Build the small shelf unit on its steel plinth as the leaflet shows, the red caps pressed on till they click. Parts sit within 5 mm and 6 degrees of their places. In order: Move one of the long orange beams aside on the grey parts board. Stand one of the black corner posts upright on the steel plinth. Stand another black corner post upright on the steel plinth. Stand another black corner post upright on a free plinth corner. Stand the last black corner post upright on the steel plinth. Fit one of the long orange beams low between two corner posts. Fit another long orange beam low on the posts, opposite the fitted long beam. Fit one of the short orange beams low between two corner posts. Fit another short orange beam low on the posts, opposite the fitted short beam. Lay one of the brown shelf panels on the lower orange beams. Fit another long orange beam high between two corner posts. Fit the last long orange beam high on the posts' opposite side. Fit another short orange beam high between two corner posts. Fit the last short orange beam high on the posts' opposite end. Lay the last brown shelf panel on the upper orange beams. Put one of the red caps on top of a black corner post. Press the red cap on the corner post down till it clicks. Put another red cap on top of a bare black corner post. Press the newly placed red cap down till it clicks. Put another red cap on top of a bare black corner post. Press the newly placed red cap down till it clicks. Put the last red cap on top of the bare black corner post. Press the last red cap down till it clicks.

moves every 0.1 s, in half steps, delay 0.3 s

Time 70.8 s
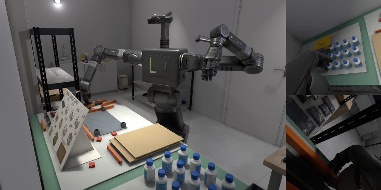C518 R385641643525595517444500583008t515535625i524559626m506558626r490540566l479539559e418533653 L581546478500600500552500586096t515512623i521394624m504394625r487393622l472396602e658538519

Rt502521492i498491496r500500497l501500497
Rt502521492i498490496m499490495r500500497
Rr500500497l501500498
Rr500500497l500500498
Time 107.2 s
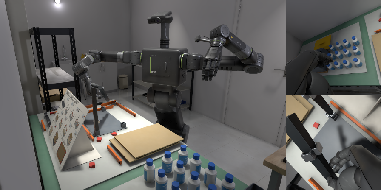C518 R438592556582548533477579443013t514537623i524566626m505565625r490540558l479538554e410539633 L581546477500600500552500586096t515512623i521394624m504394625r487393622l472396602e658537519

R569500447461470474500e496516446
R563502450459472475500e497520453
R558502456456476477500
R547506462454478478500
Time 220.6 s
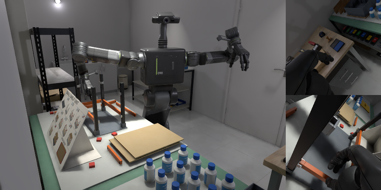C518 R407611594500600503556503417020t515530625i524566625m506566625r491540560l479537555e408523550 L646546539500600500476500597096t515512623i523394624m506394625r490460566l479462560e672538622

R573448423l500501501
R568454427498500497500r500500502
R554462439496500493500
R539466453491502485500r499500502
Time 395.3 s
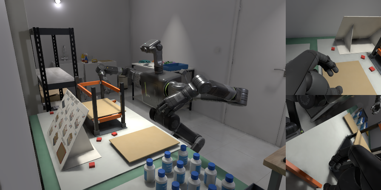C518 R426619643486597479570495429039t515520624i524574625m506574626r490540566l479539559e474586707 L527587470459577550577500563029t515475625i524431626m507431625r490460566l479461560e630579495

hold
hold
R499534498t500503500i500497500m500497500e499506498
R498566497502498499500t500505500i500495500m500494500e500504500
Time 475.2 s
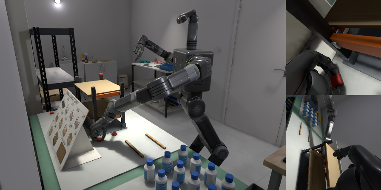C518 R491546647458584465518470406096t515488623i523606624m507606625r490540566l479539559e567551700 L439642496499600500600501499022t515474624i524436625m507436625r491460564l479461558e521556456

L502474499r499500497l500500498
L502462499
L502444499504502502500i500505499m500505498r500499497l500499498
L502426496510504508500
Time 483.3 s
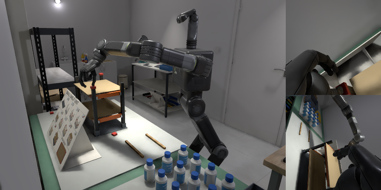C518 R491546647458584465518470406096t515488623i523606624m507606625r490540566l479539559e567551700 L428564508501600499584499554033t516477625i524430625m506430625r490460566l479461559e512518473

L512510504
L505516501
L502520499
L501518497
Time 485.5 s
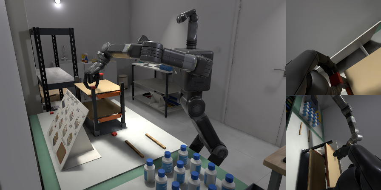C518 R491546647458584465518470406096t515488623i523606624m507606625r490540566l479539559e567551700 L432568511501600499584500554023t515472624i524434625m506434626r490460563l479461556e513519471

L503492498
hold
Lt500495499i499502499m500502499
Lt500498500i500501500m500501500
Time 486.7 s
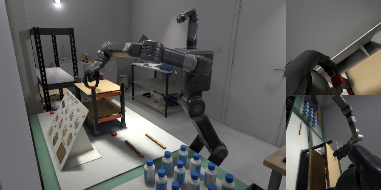C518 R491546647458584465518470406096t515488623i523606624m507606625r490540566l479539559e567551700 L432566511500600499584500554029t515475625i524431626m507431626r490459560l479460554e513518471

Lr500501503
Lr500500502l500500502
Li500501500
hold
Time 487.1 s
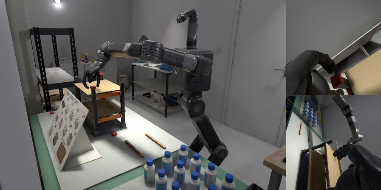C518 R491546647458584465518470406096t515488623i523606624m507606625r490540566l479539559e567551700 L432567511500600499584500554044t515482625i524423626m507424626r491460564l478460556e513518472

L502496496l500501501
L502484496l501501502
L502472499l500501501
L502464499l500500501
L502466499502500499500
L501472495512498497500
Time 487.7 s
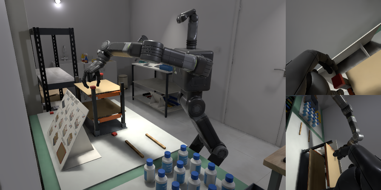C518 R491546647458584465518470406096t515488623i523606624m507606625r490540566l479539559e567551700 L432565511500600499584500554044t515483625i524424626m507424626r491460566l479461559e513518471

L501482495525496494500
L503488489539492491500
L503488489547488488500
L503488486552486485500
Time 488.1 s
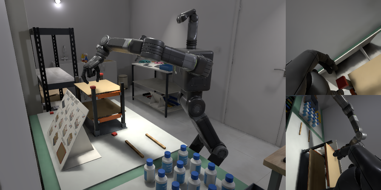C518 R491546647458584465518470406096t515488623i523606624m507606625r490540566l479539559e567551700 L432559511502600504584496555044t515483625i524424626m507424626r491460566l478461560e514515472

L507488489552486485500
L509490488552484485500
L510490489550482486500
L512494488550480486500
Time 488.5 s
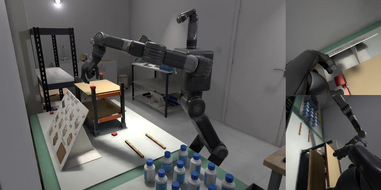C518 R491546647458584465518470406096t515488623i523606624m507606625r490540566l479539559e567551700 L433557510509593537578471556044t515483625i524424626m507424626r491460566l478461560e515519467

L513494487549480485500
L515498486549478485500
L516498488548478483500e524528467
L519500489548478483500
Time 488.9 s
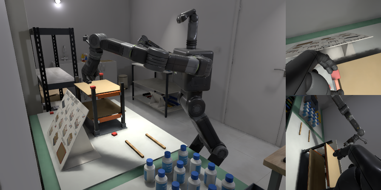C518 R491546647458584465518470406096t515488623i523606624m507606625r490540566l479539559e567551700 L434555510510576564568448551044t515483625i524424626m507424626r491460566l478461560e517525461

L519500489547476481500
L521502488547476481500
L522506489547476481500
L523506488546474479500
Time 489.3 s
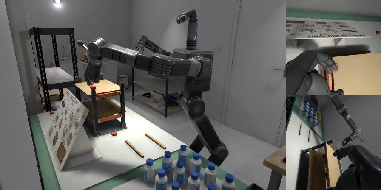C518 R491546647458584465518470406096t515488623i523606624m507606625r490540566l479539559e567551700 L437554509505545589551422537044t515483625i524424626m507424626r491460566l478461560e522531454

L524506490545474478500
L524508490544474476500
L524512493544474476500
L524512493542474477500
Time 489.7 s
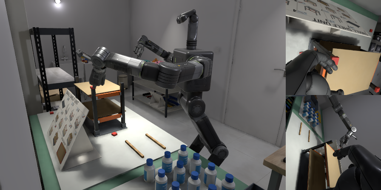C518 R491546647458584465518470406096t515488623i523606624m507606625r490540566l479539559e567551700 L441554507491515599534407517044t515483625i524424626m507424626r491460566l478461560e528539447

L524514493541474475500
L525514492542474473500
L525516494542474473500
L525518494539474472500
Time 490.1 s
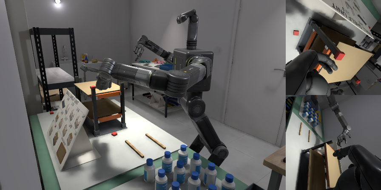C518 R492546647458584465518470406096t515488623i523606624m507606625r490540566l479539559e567551700 L445555506473488596517402492044t515483625i524424626m507424626r491460566l478461560e537547440

L523520496539474472500
L523522496538474470500
L524524497540474469500e542506484
L523524500537476468500e538502486
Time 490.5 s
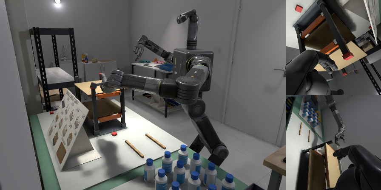C518 R492546647458584465518470406096t515488623i523606624m507606625r490540566l479539559e567551700 L448558505452470582502406467044t515483625i524424626m507424626r491460566l478461560e547552435

L523528500536474467500e538508489
L522530501536474467500e534514491
L519530500536474467500
L517532501535476465500
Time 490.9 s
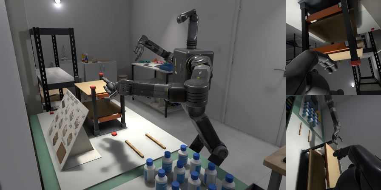C518 R492546647458584465518470406096t515488623i523606624m507606625r490540566l479539559e567551700 L452563504431463562490419442044t515483625i524424626m507424626r491460566l478461560e555554432

L518532503535476465500
L516534504533474466500
L516536504532474464500
L514538503531476463500
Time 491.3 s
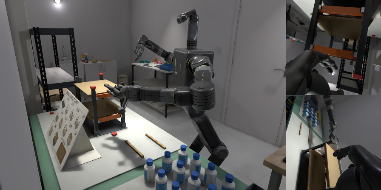C518 R492546647458584465518470406096t515488623i523606624m507606625r490540566l479539559e567551700 L455569503413470539486440422044t515483625i524424626m507424626r491460566l478461560e562556430

L512540504533476462500
L509542507531476463500
L510544508530476461500
L507544508530476461500
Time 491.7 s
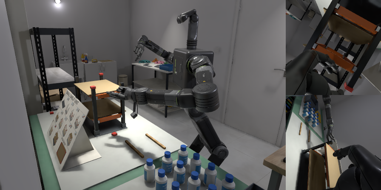C518 R492546647458584465518470406096t515488623i523606624m507606625r490540566l479539559e567551700 L458578503402488517488463408044t515483625i524424626m507424626r491460566l478461560e565558430

L505544509530474461500
L505546509529474459500
L503548510528476457500
L501548509528476457500
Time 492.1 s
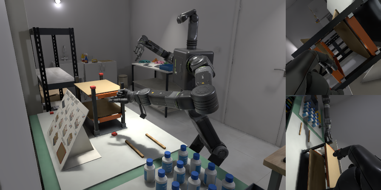C518 R492546647458584465518470406096t515488623i523606624m507606625r490540566l479539559e567551700 L460588504401513500498486401044t515483625i524424626m507424626r491460566l478461560e564560431

L499550510528476457500
L498548508526474458500
L496548509525476457500
L496548509525476457500
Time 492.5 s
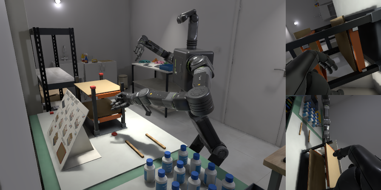C518 R492546647458584465518470406096t515488623i523606624m507606625r490540566l479539559e567551700 L461599506410543489515504401044t515483625i524424626m507424626r491460566l478461560e560563432

L495546508524476455500
L493544509523476456500
L493542509523476456500
L492540507522476454500
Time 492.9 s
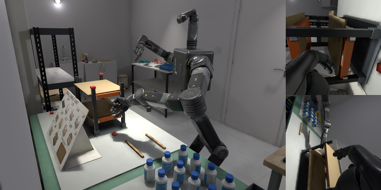C518 R492546647458584465518470406096t515488623i523606624m507606625r490540566l479539559e567551700 L461610508430570485534514407044t515483625i524424626m507424626r491460566l478461560e554565435

L491538505522476454500
L490534503522478454500
L490532503521478453500
L491524501519478454500
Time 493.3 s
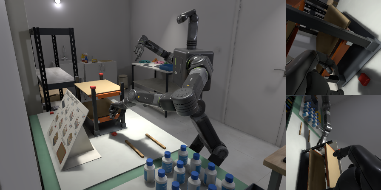C518 R492546647458584465518470406096t515488623i523606624m507606625r490540566l479539559e567551700 L461619510454588487552514416044t515483625i524424626m507424626r491460566l478461560e547566439

L493518500518478456500
L496510498510486470500
hold
L498500501501500497500m500498499
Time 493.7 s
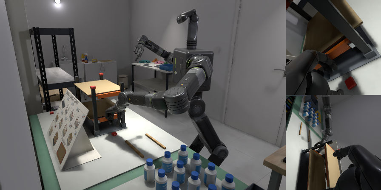C518 R492546647458584465518470406096t515488623i523606624m507606625r490540566l479539559e567551700 L460626511491600497569504428044t515483625i524424626m507424626r491460566l478461560e539566444

L498500501500500500500
hold
Lm499496500
L498498501
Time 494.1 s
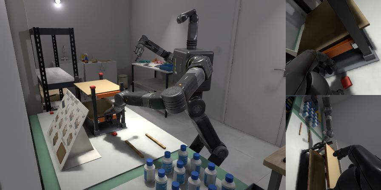C518 R492546647458584465518470406096t515488623i523606624m507606625r490540566l479539559e567551700 L460627511500600501573500431043t515483625i524424626m506426625r491460566l478461560e537566445

hold
L501498497502500503500m500496501
L503500493504500507500
L505504492508502509500
L507506491508502509500
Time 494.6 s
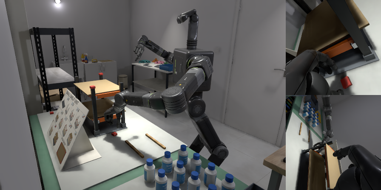C518 R492546647458584465518470406096t515488623i523606624m507606625r490540566l479539559e567551700 L460627511500600501573500432043t515483625i524424626m506425625r491460566l478461560e537566445

L505502492506500506500
Lm500502500
hold
hold
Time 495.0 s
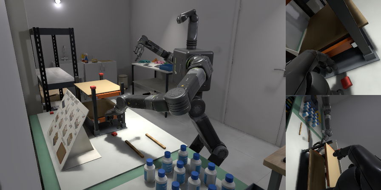C518 R492546647458584465518470406096t515488623i523606624m507606625r490540566l479539559e567551700 L461628510494600506572508431045t515483625i524424626m506421626r491460566l478461560e540567443

hold
hold
L499500498
hold
hold
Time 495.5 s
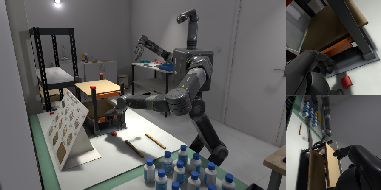C518 R492546647458584465518470406096t515488623i523606624m507606625r490540566l479539559e567551700 L461628510494600506572509432044t515483625i524424626m506423626r491460566l478461560e541567443

hold
L502512499503500505500t500497499i500503499m500502499
L503526498508498509500t501493499i499505499m500503499r499500498l501500498
L502538499507498508500t500498500i500502500m500501500r499500500l501500500
L498540504t500495500i500503500m500502500r500500499l500500499
L495536508499500498500t500502500i500498500m500501500r500500501l500500501
L494530506495500496500t500502500r500500501
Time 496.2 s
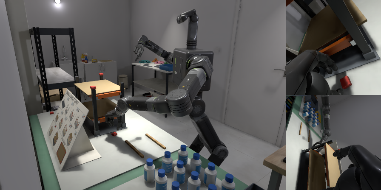C518 R492546647458584465518470406096t515488623i523606624m507606625r490540566l479539559e567551700 L461631510491599508572512432039t515480624i524427625m506425625r490460565l479461559e542569443

L496522505493500492500i500498500
L498518501492500491500
L497514499489500490500
L499512498489500490500
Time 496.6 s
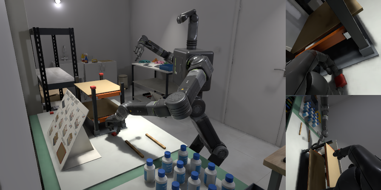C518 R492546647458584465518470406096t515488623i523606624m507606625r490540566l479539559e567551700 L460638511491599508573512432037t515479624i523427625m506426625r490460565l479461559e541573445

L500506500493500492500
hold
hold
hold
